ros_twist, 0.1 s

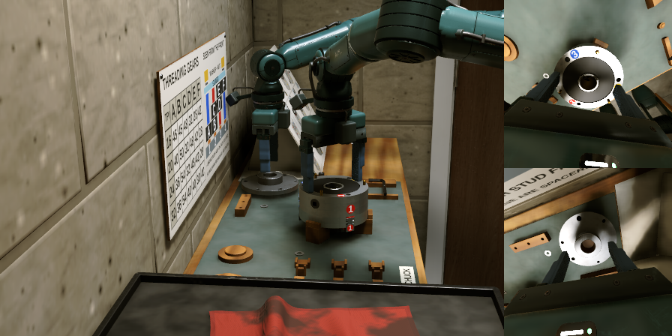R 611 -222 77, 0 -1 -100, -7 -100 1, 72. L 462 1 112, 0 0 -100, -76 -65 0, 99. Base. Camera 406 1196 505, 16 -94 -30, -99 -16 -3

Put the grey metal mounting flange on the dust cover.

right_twist: {linear: {x: -0.001, y: 0.000, z: -0.040}, angular: {x: 0.00, y: 0.00, z: 0.00}}
right_gripper: {position: 0.066}
left_twist: {linear: {x: -0.002, y: 0.010, z: 0.109}, angular: {x: 0.00, y: 0.00, z: 0.00}}
left_gripper: {position: 0.108}
cmd_vel: {linear: {x: 0.000, y: 0.000}, angular: {z: 0.00}}
